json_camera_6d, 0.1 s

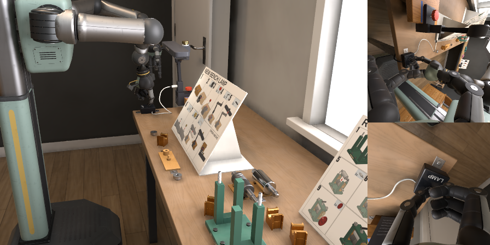R -170 -97 1733, 11 84 53, -70 -31 64, 0, tips 0 1 145, 23 11 109, 0 11 108, -23 11 108. L -132 -283 1774, 18 84 -52, 13 -54 -83, 30, tips 0 25 129, 23 -103 129, 0 -23 130, -23 -103 129. Base. Camera 557, 0 -94 -35
{"right": {"position": [-0.170, -0.097, 1.733], "rotation": [-0.705, 0.441, -0.555, -0.701, -0.315, 0.640], "gripper": 0.000, "thumb": [0.000, 0.001, 0.145], "index": [0.023, 0.011, 0.109], "middle": [0.000, 0.011, 0.108], "ring": [-0.023, 0.011, 0.108]}, "left": {"position": [-0.132, -0.283, 1.774], "rotation": [0.975, -0.079, 0.209, 0.134, -0.539, -0.831], "gripper": 0.030, "thumb": [0.000, 0.025, 0.129], "index": [0.023, -0.103, 0.129], "middle": [0.000, -0.023, 0.130], "ring": [-0.023, -0.103, 0.129]}, "base": [0.000, 0.000, 0.000]}

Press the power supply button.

{"right": {"position": [-0.172, -0.115, 1.725], "rotation": [-0.705, 0.441, -0.556, -0.701, -0.315, 0.640], "gripper": 0.000, "thumb": [0.000, -0.001, 0.146], "index": [0.023, 0.011, 0.109], "middle": [0.000, 0.011, 0.108], "ring": [-0.023, 0.011, 0.109]}, "left": {"position": [-0.132, -0.283, 1.774], "rotation": [0.975, -0.079, 0.209, 0.134, -0.540, -0.831], "gripper": 0.031, "thumb": [0.000, 0.025, 0.129], "index": [0.023, -0.103, 0.128], "middle": [0.000, -0.023, 0.130], "ring": [-0.023, -0.102, 0.130]}, "base": [0.000, 0.000, 0.000]}
